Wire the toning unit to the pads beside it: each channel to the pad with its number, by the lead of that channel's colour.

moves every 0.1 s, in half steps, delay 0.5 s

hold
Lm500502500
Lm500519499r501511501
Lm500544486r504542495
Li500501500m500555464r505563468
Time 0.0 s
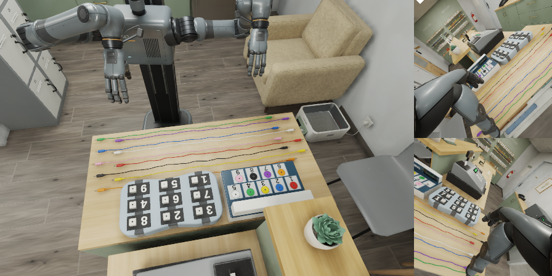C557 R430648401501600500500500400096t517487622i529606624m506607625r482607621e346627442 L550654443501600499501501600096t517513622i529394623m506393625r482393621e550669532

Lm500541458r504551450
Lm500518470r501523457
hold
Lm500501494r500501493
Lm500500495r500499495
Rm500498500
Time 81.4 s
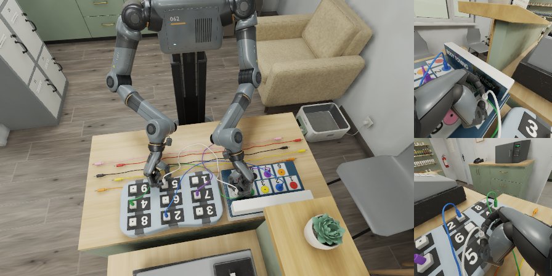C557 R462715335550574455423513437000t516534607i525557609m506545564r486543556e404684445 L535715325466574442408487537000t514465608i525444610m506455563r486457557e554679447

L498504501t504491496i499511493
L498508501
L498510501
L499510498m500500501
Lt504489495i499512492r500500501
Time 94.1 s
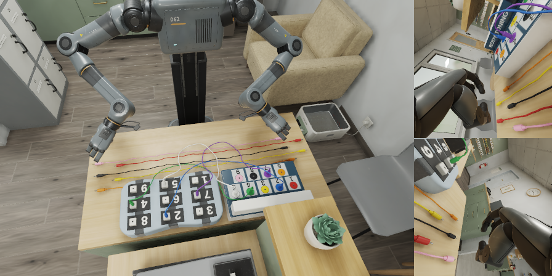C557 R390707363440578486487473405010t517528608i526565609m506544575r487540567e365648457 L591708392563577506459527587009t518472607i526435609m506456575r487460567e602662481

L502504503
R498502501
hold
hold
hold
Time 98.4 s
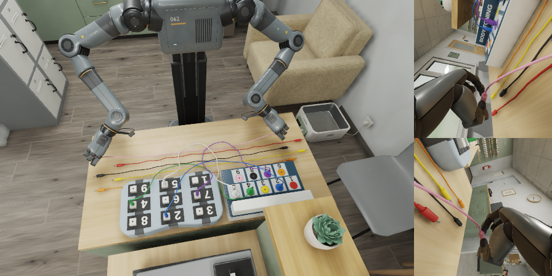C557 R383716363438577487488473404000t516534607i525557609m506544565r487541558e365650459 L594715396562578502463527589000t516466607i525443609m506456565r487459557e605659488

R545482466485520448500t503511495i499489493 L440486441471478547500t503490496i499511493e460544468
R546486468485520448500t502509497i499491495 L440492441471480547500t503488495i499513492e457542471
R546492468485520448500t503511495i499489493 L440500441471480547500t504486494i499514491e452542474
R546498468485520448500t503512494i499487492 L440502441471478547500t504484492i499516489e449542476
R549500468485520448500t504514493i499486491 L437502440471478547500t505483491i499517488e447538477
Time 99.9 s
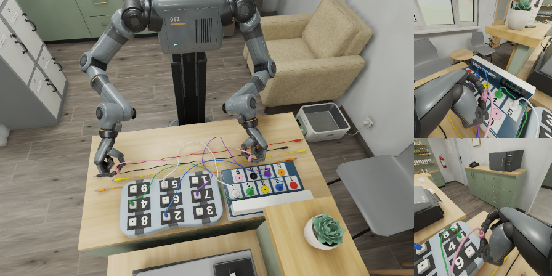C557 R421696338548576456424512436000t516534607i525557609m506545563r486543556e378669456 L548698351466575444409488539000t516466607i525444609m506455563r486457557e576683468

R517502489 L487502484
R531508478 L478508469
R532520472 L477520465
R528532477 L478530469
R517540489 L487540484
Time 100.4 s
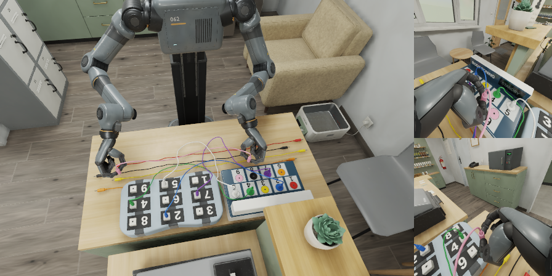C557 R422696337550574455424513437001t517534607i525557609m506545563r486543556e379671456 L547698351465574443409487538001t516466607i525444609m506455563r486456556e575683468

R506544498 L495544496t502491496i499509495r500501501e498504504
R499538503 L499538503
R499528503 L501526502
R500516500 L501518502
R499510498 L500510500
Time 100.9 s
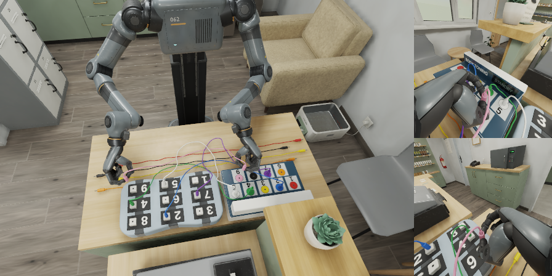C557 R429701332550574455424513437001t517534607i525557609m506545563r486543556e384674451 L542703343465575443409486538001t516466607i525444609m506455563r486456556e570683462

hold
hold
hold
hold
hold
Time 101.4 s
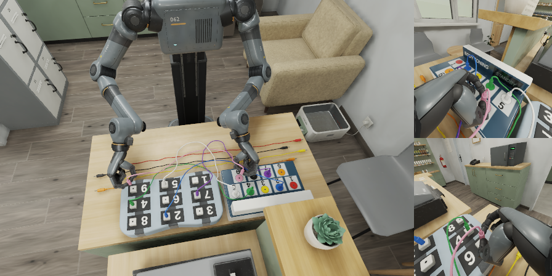C557 R429709332550574455424513437001t517534607i525557609m506545563r486543556e387677452 L542711343465574443409486538000t516466607i525444609m506455563r486457557e569684463

R505508497 L497508495
R509514492502502499500 L493516490
R509514492 L495514489
R506510494 L497508492
R503506498e499498498 L498506497
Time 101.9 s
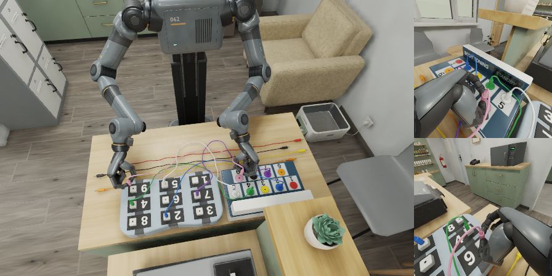C557 R429710332550574455424513437001t517534607i525557609m506545563r486543556e387677452 L542711343465574443409486538000t516466607i525444609m506455563r486457557e569684463

R500506500e497496499 L500506500
R498508501 L501508502
R500508500 L500508500
R501506502 L500506500
R501506502 L500506500t502490496i499510494
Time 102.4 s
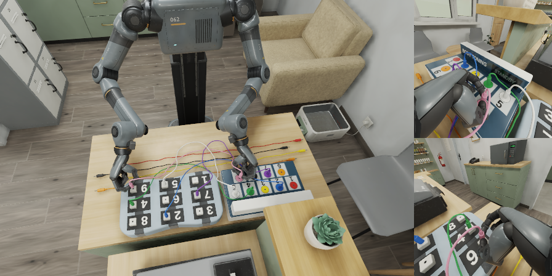C557 R431713330550574456423514437001t517534607i525557609m506545563r486543556e389678450 L540715341465575443409486538000t516466607i525444609m506455563r486457557e567684461

Rt502510496i499490494 L500506500t503488495i499512493
R502506499500500500500t502512495i499488492 L500506500500500500500t503486494i499513492
Rt503513494i499486491 Lt503487494
Rt504515493i499485490 Lt503486494
Rt504517491i499483488 Lt504485493i499515491
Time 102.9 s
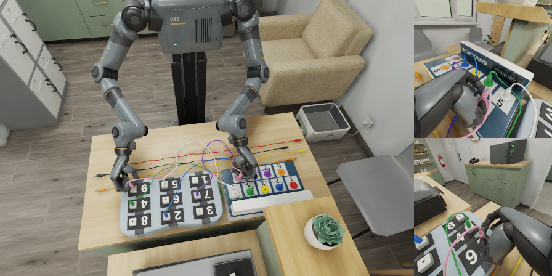C557 R431714330550574455423514437001t517534607i525557609m506545563r486543556e389678450 L540716341465574443409486538000t516466607i525444609m506455563r486457557e567684461

Lt504483491i499516489
Rt504518490i498482487 Lt505480490i499518487
R503504501 L502506499508500495500t505480489i499519486
R502510499 L502510499516500487500
R502512499501500502500i499481486 L503510501517500486500
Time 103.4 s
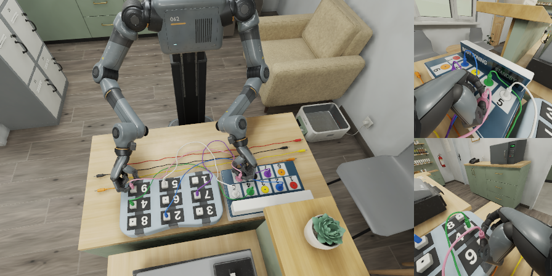C557 R431715330550574455423513438000t517534607i525557609m506545563r486543556e389678450 L540716342465574443409487538000t516466607i525444609m506455563r486457557e567684462

R500512500503500505500 L503510501517500489500
R501508502508500509500 L503508501512500492500
R501506502511500514500 L503510501508500495500
R502506499513500516500 L503508501512500492500
R502506499511500514500 L503506501515500490500
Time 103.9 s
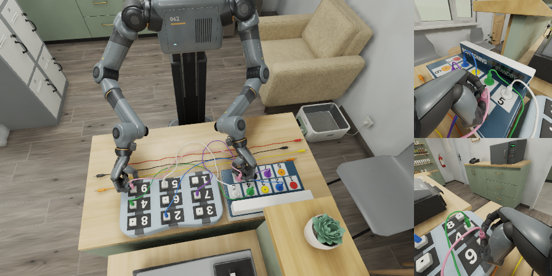C557 R431716330550574455423513437000t516534607i525557609m506545563r486543556e390678450 L540717342470580448408489537000t515466607i525444610m506455563r486457557e566683459

R500506500508500509500 L502506499512500492500
hold
hold
R499512503499500498500t506521488i499480484 L503512501497500502500t505477488i498521485
R499518503498500497500t506522487i498478483 L503520501493500504500t505476486i498522483
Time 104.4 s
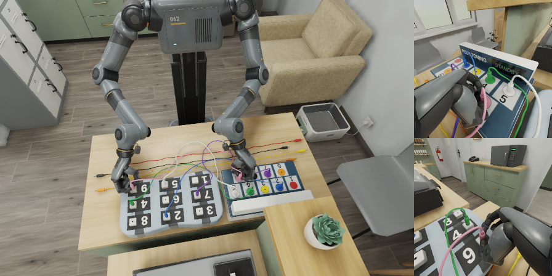C557 R431716330542582461422510438000t516534607i525557609m506545563r486543556e391677446 L541718342476587458407492537000t516466608i525444609m506455563r486457557e564681455

R499522503 L503524501495500503500t506476486e508504509
R501526502502500499500 L503524501
R501526502 L503524501
R501526502t505523487 L503528501
hold
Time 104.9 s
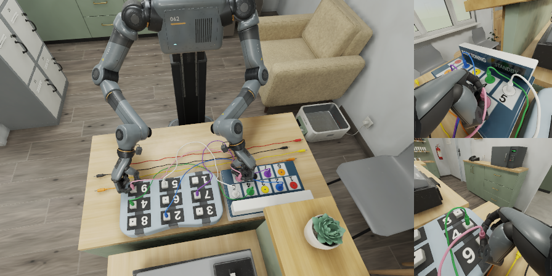C557 R431716330541583462422509438000t517534607i525557609m506545563r486543556e391677445 L540718342477588459407493537000t515466608i525444609m506455563r486457557e563681453

hold
hold
R500516500t503522487i498479485 L500518500
R500508500 L500508500t505477487i498521484
R497500499t503521488i498480486 L497502499t505478488i498521485
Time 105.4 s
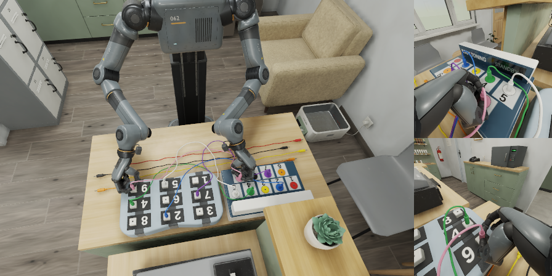C557 R431717330541582461422509438000t518534607i525557609m506545563r486543556e391677446 L541719342476587456407493537000t516466607i525444609m506455563r486457557e564681454

R497496499e493492497 L497498499i498520485
R497496499t504520489i499481486 L497496499i498520486
Rt504518490i499482488 Lt505480489i499519487
Rt503516491i499484489 Lt504484492i499515490m500500499r500499499
R498496501 Lt504485493i499514491
Rt503514493i499487491 Lt504485492i499515490
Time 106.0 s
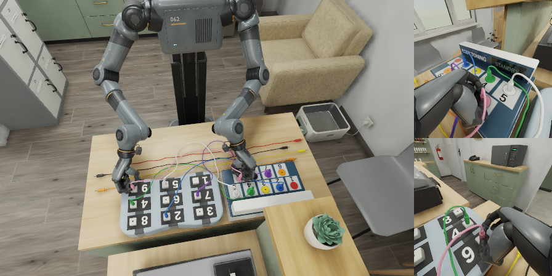C557 R431717330541583462422510438000t517534607i525557609m506545563r486543556e391677446 L541719342476587458407492537000t515466608i525444609m506455563r486457557e565681454

R498502501t501505498i500495497 L500504500t504489494i499510493m500500503r500501502
R498508501t500499500i500501500 L500508500t503499498i500500497m500502507r500503506
Rt500498500 Lt502505500i501493499m500501507r500503510
R500504500t500498500i500502500 L500504500t502507501i501492500m500501508
R502500499t500497500i500503500 L502500499t501507501i501492501m500499506r500500507
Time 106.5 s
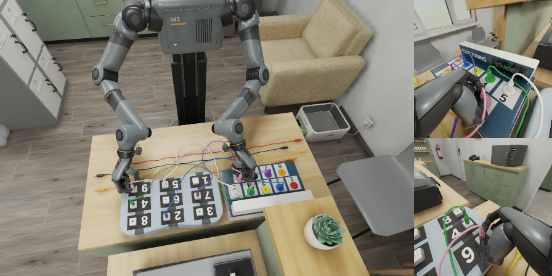C557 R431717330541583462422510438000t517534608i525557610m506545563r486543556e390677446 L541719342476587458407492537000t515466608i525444610m506455563r486456556e564681454

R502494499t501494500i501507500m500500502r500499502 L506496501t501505500i501497500r500499505
R493484507m500499505r500499505 L511486510t500501500r500499504
R483472514t500498500i500504499m500498507r500497506 L515474519t500499500i500501500m500500501
R475462521m500499507r500498506 L519458528r500500499
R471452526t500501500m500500506r500499505 L523448532r500501498e530498521
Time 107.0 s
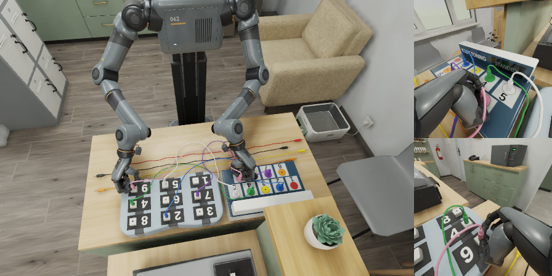C557 R430718331541583462422510438003t516532608i525558610m506545563r486543556e390677446 L540720342476587458407492537005t517469607i525438609m506457570r487460564e564681454

R468438528501500502500r500500504 L528436536502500499500r500501498e536494519
R466430529503498508500 L539428541504502495500e539492520
R465440535508490523500m500500501 L559440550511510483500r500500499e551484527
R467458538512482540500 L579462559518518469500e562476533
R475480535514480548500 L590486561524524460500e567468537
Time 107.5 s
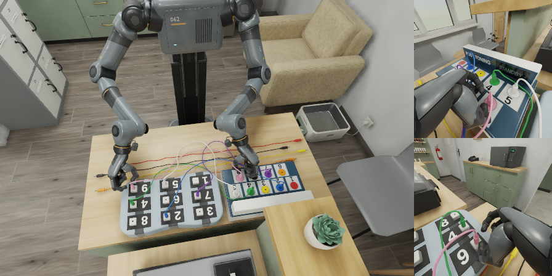C557 R427712333541583462422510438010t517528608i526565609m506543571r487540562e387675449 L544714346476587458407492537010t518473608i526435609m506456575r487459569e568682458

R479496530514478551500 L595500558527526456500e568462542
R484504527515478552500 L596508557529526453500e566458546
R486506526517478551500 L594508556528526451500e561454546
R484510527516478550500 L592510557527528454500e559448550
R485512529514478551500 L593514559527528454500e554444553
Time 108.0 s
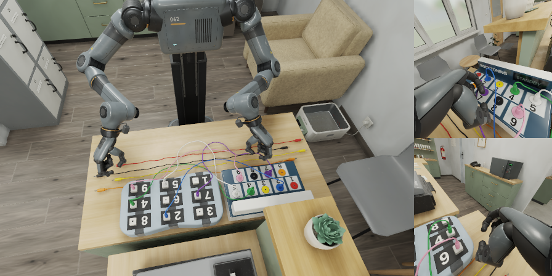C557 R417697342529590468426500433010t517528608i526565609m506544575r487540566e376666452 L558698359485593466410502543009t518472608i526436609m506456575r487460567e581678465

R487520528514478551500 L593520559527526454500e547442553
R487526528514480551500 L589526556525526455500
R485538529515478552500 L585536554525524458500
R487544528514478551500 L580542550523522459500
R487554528514480548500e507506493 L577548548521522463500
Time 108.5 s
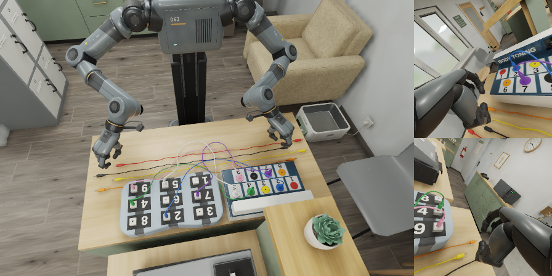C557 R411698351486598484448479418010t517528608i526565609m506544575r487540566e372656449 L585700376523597490430523568009t518472608i526436609m506456575r487460567e599666478

R488560525514482543500e509510492 L567550545519520466500
R490548518509486532500 L550542532515514476500
R496534512505492518500 L531528518509508485500
R497520507504496509500 L517516511505504492500
R497512502503498505500 L507508507502502496500
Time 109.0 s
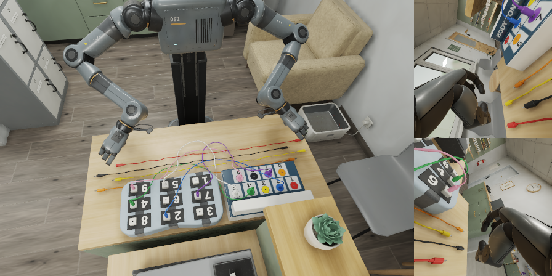C557 R406706359444582488479472406010t517528608i526565609m506544575r487540566e371654447 L610707392561580502461528588009t518472608i526436609m506456575r487460567e608652492

R498504501501498502500 L504502502501502497500
hold
R500500500
L500500500
hold
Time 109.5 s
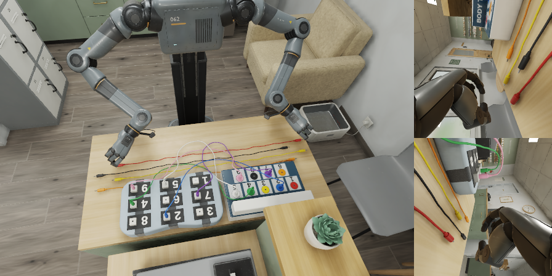C557 R403716363425565487497477403010t517528608i526565609m506544575r487540566e373657446 L623716399576565502477523595009t518472608i526436609m506456575r487460567e610649496

hold
R501520502 L500520500500496500500
R502540503500498500500 L499540498500494500500
R504550502500496500500 L498550497500492500500
R504550502500496500500 L499548498500492500500e485534484
R502546503 L500544500e487526484
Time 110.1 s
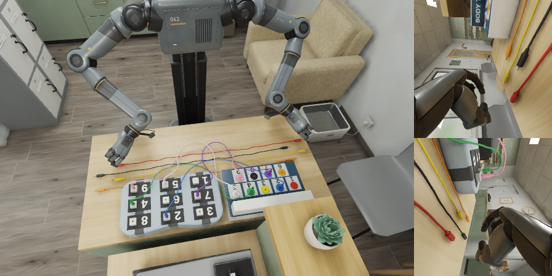C557 R403717363425564486498477403010t517528608i526565609m506544575r487540566e373657446 L623716400577564502479523595009t518472608i526436609m506456575r487460567e610649497

R499538503500498500500 L500536500500498500500e488522489
R500530500 L498530501500498500500e489520490
R500524500 L498524501
R500522500 L500522500
R500518500 L500518500
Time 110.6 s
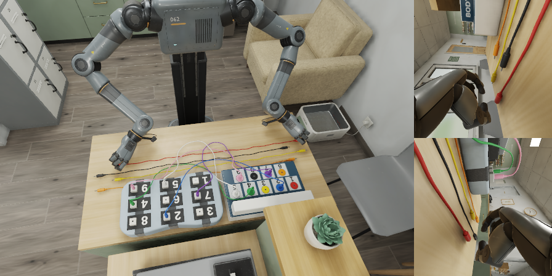C557 R404728364425564485500477403010t517528608i526565609m506544575r487540566e376662447 L624728399576564507473523593009t518472608i526436609m506456575r487460567e606657494

R501510502
L500506500
R500504500
Rt502499501i500499500
Rt502501500i500497500 Lt502498501i500503500
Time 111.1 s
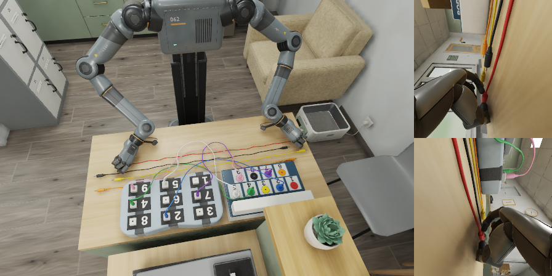C557 R404736364425564484501477403009t517528607i526565609m506544575r487540566e379666447 L624735399576564508472523593009t517472607i526436609m506456575r487460567e604661491

Rt502503500i500495500 L500504500t501496500i499505500
hold
Ri500495500 Lt501497500i500505500
R498504501t501502500i500495500 Li500505500
L499504503t500498500i499505500
R499504503t500502500i500495500 Lt500497500i499505500
Rt500503500i500495500 Lt500501500i500501499
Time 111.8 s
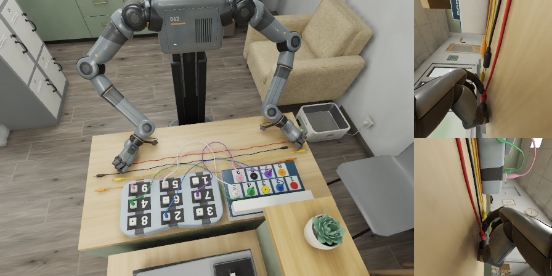C557 R404736364425564484501477403007t516530607i525563609m506544575r487540566e379666447 L623735399576564507472523593007t516470608i525437609m506456575r487460567e603662491

Rt500499500i500499499 Lt501499499i500503498m500500499r500500499
Rt501501499i500498498m500500499r500500499 Lt501497498i500505497m500500497r500500497
Rt501503498i500496497m500500497r500500497
R499502503t501505498i500494498 L499502503t501495498i500506498m500500497r500500497
R501492502t501510496i499490495m500500497r500500497 L499492503t502489495i499511494m500500497r500500497
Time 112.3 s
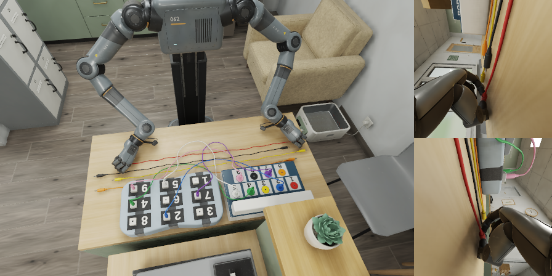C557 R404736364425564484501476403002t517532607i525559609m506544575r487540566e379666447 L623735399576564507472523593001t517467608i525442610m506456575r487460567e603662491

R501478502500500500500t502516492i499485491m500500497r500500497 L500480500t503483492i499516490m500500497r500500497
R506458498498502497500t502514493i499487491m500500497r500500497e486478497 L499460496498498504500t503485493i499514491m500500497r500500497
R514442496498504489500t502511496i499489494m500500497r500500497 L499444491494494509500t502489496i499511494m500500497r500500497
R531422492495508477500t503507498i499492496m500500497r500500497 L496424479487490520500t502493497i499508495m500500497
R546406489491514468500m500500497 L490408466479484530500m500500497r500499498e518462502
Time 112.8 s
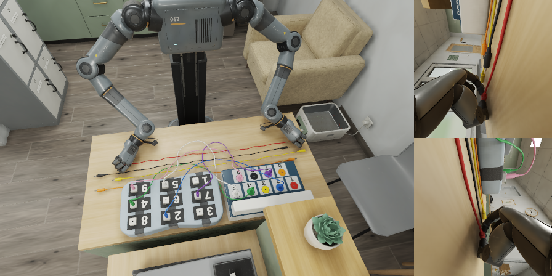C557 R404736364425564484501477403001t518533607i525558608m506544572r487540564e379666447 L623735399576564507472523593001t517466607i525442609m506456572r487460564e603662491

R556400487488516460500m500500497r500501498 L488402455475480538500m500500497r500499498e516466495
R564402485488518455500m500500497 L485406448472480542500m500499498e509478492
R576416481487520451500 L482426443469478544500e502496484
R584434479487520447500m500501499r500501499 L481446441469476544500m500499499r500498499
R590454477487520447500e546538475 L481464438469478544500t502492497i499509495
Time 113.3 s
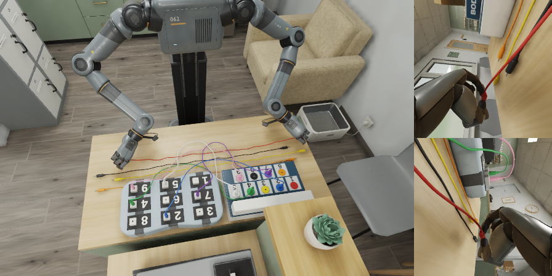C557 R408723363431571485495475403000t516534607i525557609m506544568r487540559e376661447 L623723397570571507466525591000t516465607i525443609m506456567r487460559e607656493

R595470477484522446500t502508497i499491495r500502499e553540475 L480476437469478544500
R595486477484522446500t502510495i499489493e557544482 L479486438469478544500t502490495i499511493
R594496479486520445500t503512495i499488492e560546490 L479492438469478544500t503488494i499513492
R594500479486520445500t504513494i499486491e563546495 L479496438469478544500t503486493i499514491
R596502478484520446500t504515493i499485490e565544498 L477498436469478544500t504485492i499516489
